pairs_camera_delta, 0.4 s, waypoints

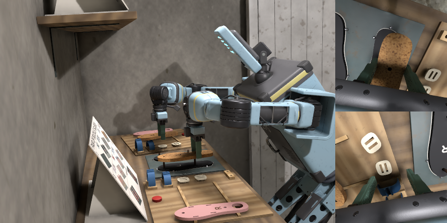R -29 116 1891, 5 98 19, 19 18 -96, 69. L 119 173 1606, 6 98 19, 21 17 -96, 58. Base. Camera 559, -6 -98 -19

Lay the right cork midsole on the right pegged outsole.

R: position x=+6 y=-21 z=+96 rotation rx=+0.0 ry=-1.7 rz=-0.6 | L: position x=-3 y=+4 z=+23 rotation rx=+0.2 ry=+0.0 rz=+0.2 grip=-6 | base forward=+0 left=+0 turn_left=+0.0
